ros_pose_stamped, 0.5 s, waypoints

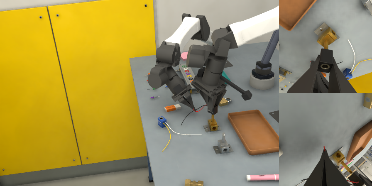R 354 109 873, -40 57 -71, -86 4 52, 0. L 327 218 942, 13 -25 -96, 90 44 0, 22. Camera 773 1131 1607, -17 -84 -51, -97 25 -8
right_pose: {position: {x: 0.3539, y: 0.1087, z: 0.8734}, orientation: {x: -0.580, y: 0.722, z: 0.377, w: 0.025}}
right_gripper: {position: 0.0000}
left_pose: {position: {x: 0.3268, y: 0.2178, z: 0.9421}, orientation: {x: 0.522, y: 0.841, z: -0.073, w: 0.120}}
left_gripper: {position: 0.0216}

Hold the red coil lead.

right_pose: {position: {x: 0.3495, y: 0.1009, z: 0.8694}, orientation: {x: -0.575, y: 0.726, z: 0.377, w: 0.016}}
left_pose: {position: {x: 0.3270, y: 0.2183, z: 0.9405}, orientation: {x: 0.522, y: 0.842, z: -0.071, w: 0.120}}
left_gripper: {position: 0.0114}
